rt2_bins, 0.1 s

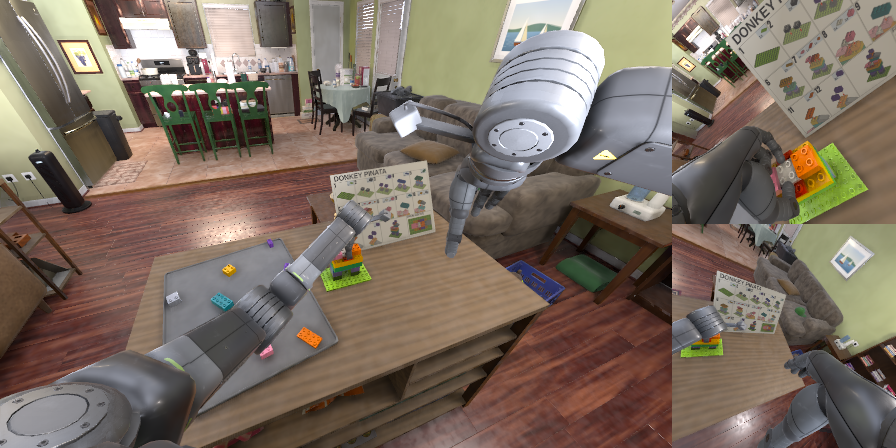R 435 6 428, 0 0 -100, 100 0 0, 96, tips 15 -12 123, 21 106 124, 4 106 125, -13 107 122, -28 104 102. L 627 275 110, -2 -3 -100, -70 -71 4, 16, tips 17 -23 109, 19 -64 109, 6 -44 63, -10 -43 56, -22 -41 51. Base. Camera 70 37 662, 73 35 -59, 43 -90 0

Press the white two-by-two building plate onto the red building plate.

0 128 128 128 128 128 128 0 128 128 128 128 128 128 128 128 128 128 128 128 128 128 128 129 128 128 126 129 128 252 128 128 128 128 128 128 128 128 128 128 128 128 128 128 128 128 128 128
